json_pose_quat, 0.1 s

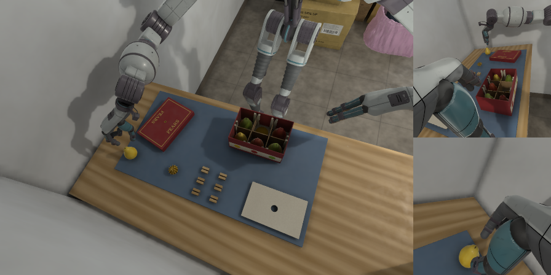R 837 -298 146, 14 10 -99, 76 -65 4, 25, tips 21 26 153, 22 90 155, 9 55 93. L 385 401 274, -9 -33 -94, -72 67 -17, 119, tips 21 14 152, 30 -130 154, 6 -130 154. Base. Camera 930 300 965, -30 -34 -89, -55 83 -13
{"right": {"position": [0.837, -0.298, 0.146], "rotation": [0.015, -0.905, -0.418, -0.084], "gripper": 0.025, "thumb": [0.021, 0.026, 0.153], "index": [0.022, 0.090, 0.155], "middle": [0.009, 0.055, 0.093]}, "left": {"position": [0.385, 0.401, 0.274], "rotation": [0.107, 0.379, -0.909, 0.139], "gripper": 0.119, "thumb": [0.021, 0.014, 0.152], "index": [0.030, -0.130, 0.154], "middle": [0.006, -0.130, 0.154]}, "base": [0.000, 0.000, 0.000]}

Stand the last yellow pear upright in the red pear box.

{"right": {"position": [0.852, -0.316, 0.130], "rotation": [0.018, -0.915, -0.394, -0.088], "thumb": [0.022, 0.026, 0.153], "middle": [0.009, 0.054, 0.092]}, "left": {"thumb": [0.021, 0.013, 0.152]}}
